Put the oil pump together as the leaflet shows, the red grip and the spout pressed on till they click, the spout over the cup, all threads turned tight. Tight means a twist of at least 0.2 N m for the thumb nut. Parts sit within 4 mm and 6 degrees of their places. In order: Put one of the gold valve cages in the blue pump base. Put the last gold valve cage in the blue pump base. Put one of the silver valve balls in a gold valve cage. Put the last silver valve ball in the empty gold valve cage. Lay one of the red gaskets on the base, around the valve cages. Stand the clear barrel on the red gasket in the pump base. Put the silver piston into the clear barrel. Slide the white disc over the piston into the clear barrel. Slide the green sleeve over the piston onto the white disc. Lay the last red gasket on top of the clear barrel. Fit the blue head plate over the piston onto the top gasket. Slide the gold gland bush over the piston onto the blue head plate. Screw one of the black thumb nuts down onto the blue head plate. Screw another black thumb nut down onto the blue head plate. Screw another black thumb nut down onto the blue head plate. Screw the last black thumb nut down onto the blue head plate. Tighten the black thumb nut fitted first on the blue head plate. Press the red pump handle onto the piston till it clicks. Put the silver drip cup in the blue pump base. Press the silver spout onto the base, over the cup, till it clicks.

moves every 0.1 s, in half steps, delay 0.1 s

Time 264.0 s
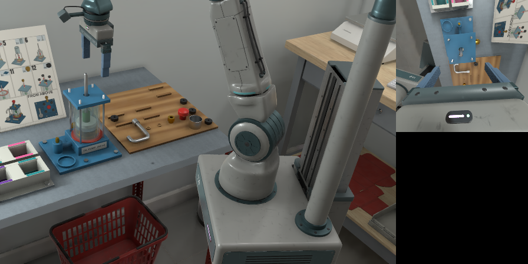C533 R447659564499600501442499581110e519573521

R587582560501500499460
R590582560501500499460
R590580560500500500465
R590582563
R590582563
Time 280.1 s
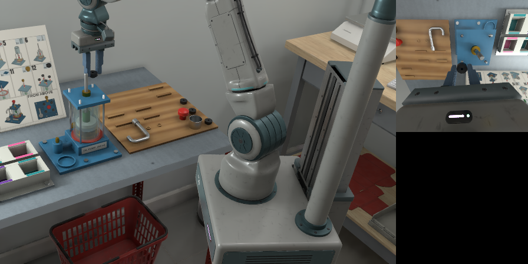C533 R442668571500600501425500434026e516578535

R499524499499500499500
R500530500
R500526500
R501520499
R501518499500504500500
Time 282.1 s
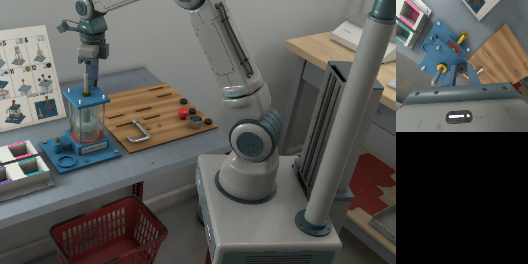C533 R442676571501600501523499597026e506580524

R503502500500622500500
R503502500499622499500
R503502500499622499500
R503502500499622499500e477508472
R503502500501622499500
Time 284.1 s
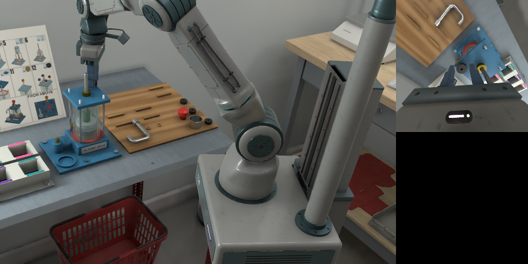C533 R442676571500600500503500400036e493586506

R499500501500390500500
R499500501501380501500
R501500501501378501500
R501500499500376500500
R500500500500376500500
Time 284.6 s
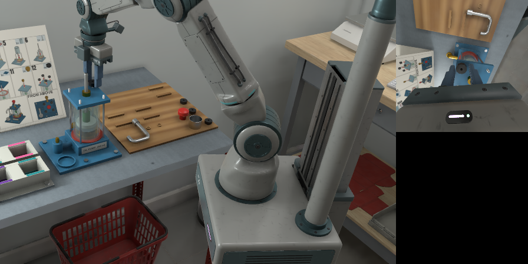C533 R442676571500600500578500437033e498583512

R499502501500378500500
R500502500501378501500
R500500500501378501500
R500500500500378500500
R500500500500378500500
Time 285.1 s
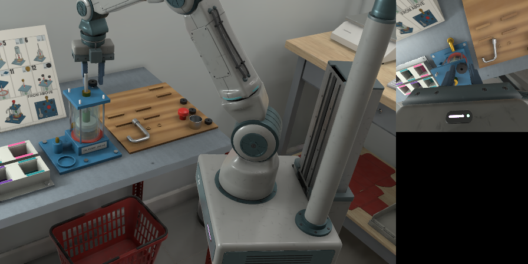C533 R442676571500600500588500547033e502581519

R500500500500376500500
R501500499500376500500
R500500500500378500500
R500502500500378500500
R500502500500378500500
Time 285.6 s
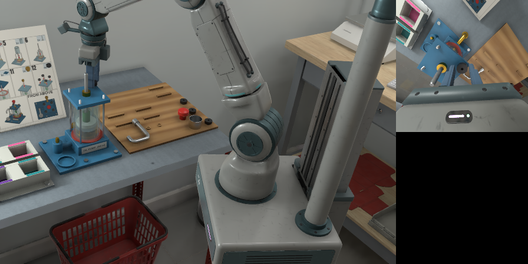C533 R442677571501600500512500599033e506580525

R500502500500376500500
R500500500500376500500
R500500500500378500500
R500500500499378501500
R500502500499378501500
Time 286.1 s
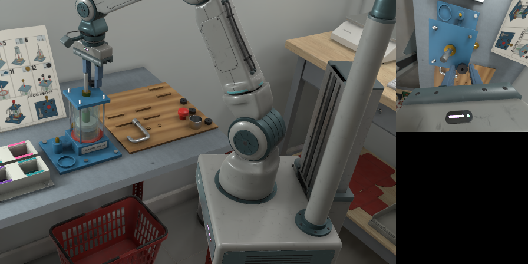C533 R442677571501600500419501559033e510580530

R500502500501380501500
R500500500501398501500
R499500499500426500500
R500500500500482500500
R500502500500536500487
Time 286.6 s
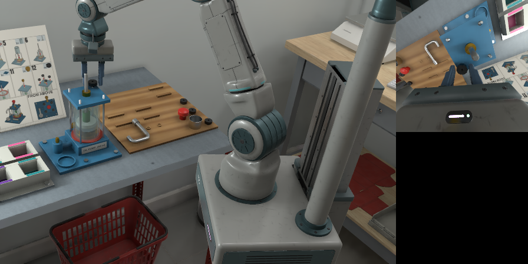C533 R442677571501600500404501472033e512580535

R501500499500582500500
R500500500500608500500
R501500501500620500500
R501500501500622500500
R501500501499622499500
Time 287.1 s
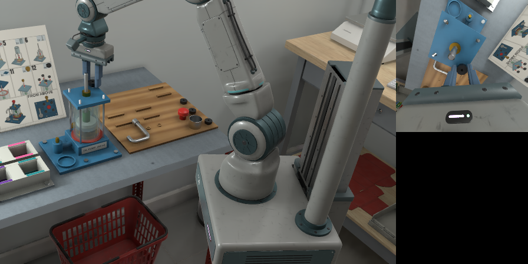C533 R442677571500600500407500536025e510580532

R501500501499622499500
R503500500499620499500
R503500500500620500500
R503500500499622499500
R503500500499622499500
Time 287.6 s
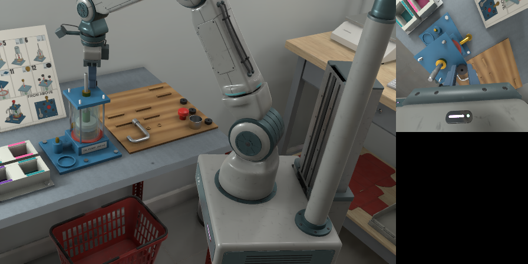C533 R441677571500600500495500600025e507580526

R503500500499622499500
R503500500499622499500
R503500500499622499500
R503500500499620499500
R501500499499620499500e480510469
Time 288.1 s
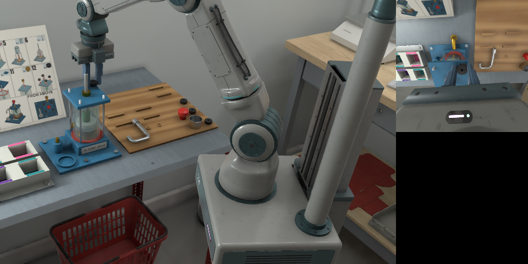C533 R442677571500600500579500562025e503581521

R501500499499620499500
R501500499500622497500
R501500499500622497500
R501500499499622499500
R501500499500620500500
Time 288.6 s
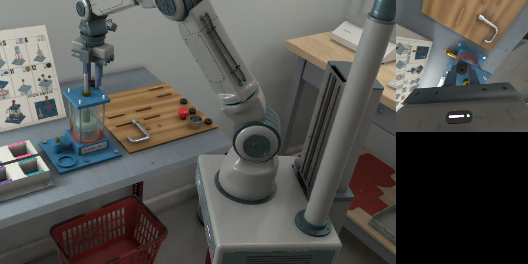C533 R442677571501600500588499453025e498583514

R501500499500620500500
R501500499499620499500
R500500500499622499500
R500500500499618499500
R500500500499600499500
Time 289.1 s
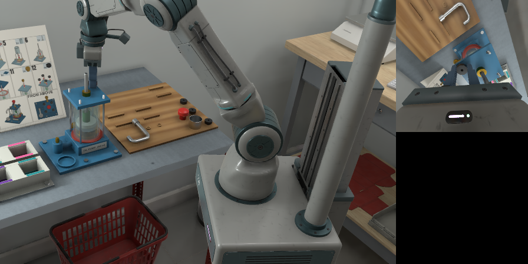C533 R442677571500600500504500400024e493587507

R500500500500576500500
R500500500500544500500
hold
hold
hold
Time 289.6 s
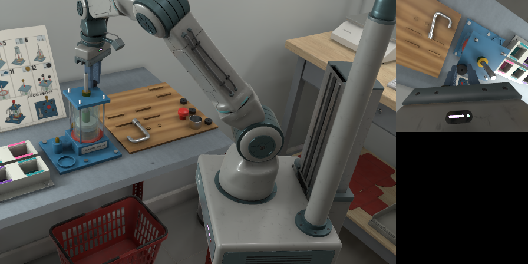C533 R442677571500600500459500409024e490589503

R500500500500474500510
R500500500500446500508
R501498501500414500500
R501498501500394500500
R501500501501382501500
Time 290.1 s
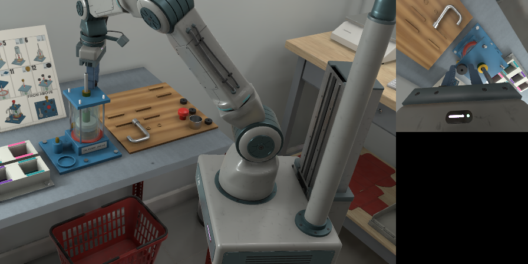C533 R442677571501600500500500400032e492588506

R500500500501378501500
R500500500500378500500
R499500499500378500500
R499500499500380500500
R500498500500380500500
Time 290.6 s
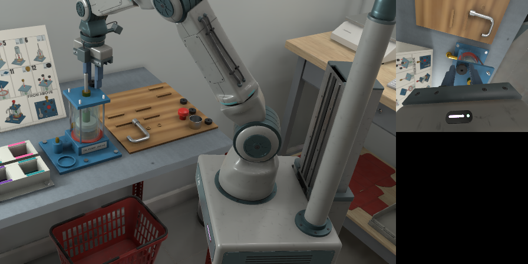C533 R442677571501600500581499442032e497584513

R500498500500378500500
R500500500499378501500
R500500500499378501500
R500500500500380500500
R500500500501380501500
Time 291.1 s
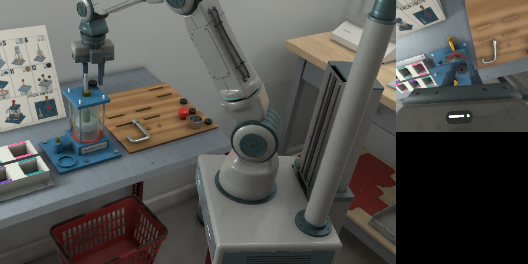C533 R442677571501600500586500551032e502581519

R501500499501380501500
R501500499500378500500
R500500500500378500500
R499500501500380500500
R500500500500380500500
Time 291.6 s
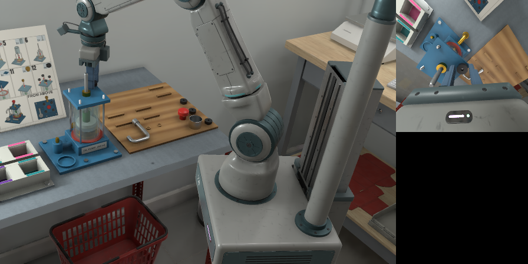C533 R442677571501600500499500600032e506580525

R500500500500378500500
R500500500500378500500
R500500500501380501500
R501500499500380503500
R501500499500378500500
